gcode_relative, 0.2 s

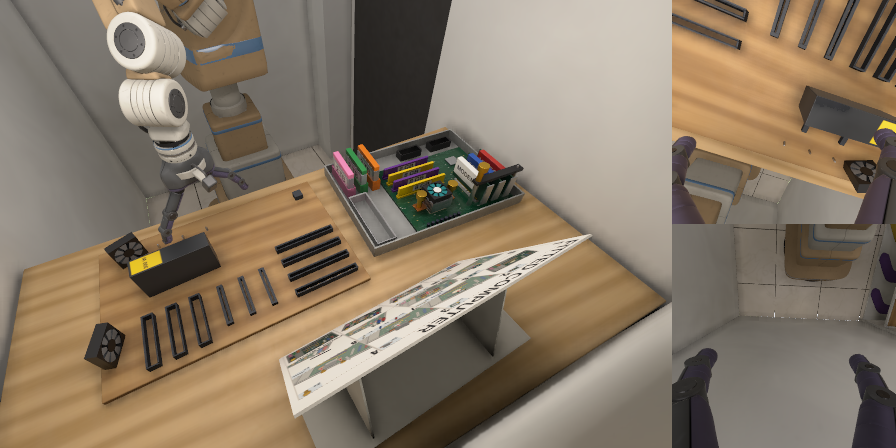R 404 -243 380, 0 0 -100, 0 100 0, 126, tips 0 -74 146, 0 74 147. L 166 659 132, 0 -1 -100, 92 40 0, 126, tips 0 91 136, 0 -90 136. Base. Camera 117 1165 602, -26 -59 -76, -90 44 -3

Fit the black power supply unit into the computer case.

T2 G91 G1 X45.4 Y13.2 Z-0.9 A0.1 B0.2 C-9.2 S126.1
